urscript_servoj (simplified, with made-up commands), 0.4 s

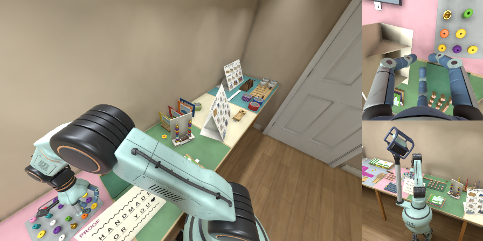R joints -33 41 85 7 59 49, 416 321 119, -24 5 -97, 91 -34 -24, 29, tips 0 -23 147, 20 12 147, -19 11 147. Torso joints 302. Base. Camera 28 149 741, 51 -54 -67, -73 -69 0
servoj([-0.5674, 0.7182, 1.4855, 0.1309, 1.0345, 0.8502])
rq_move(203)
set_thumb([0.000, -0.023, 0.147])
set_index([0.020, 0.012, 0.147])
set_middle([-0.019, 0.011, 0.147])
set_torso([0.302])
set_base([0.000, 0.000, 0.0000])

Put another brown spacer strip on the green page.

servoj([-0.7851, 0.8290, 1.3309, 0.0355, 1.0009, 0.9664])
set_thumb([0.000, -0.022, 0.147])
set_middle([-0.018, 0.011, 0.147])
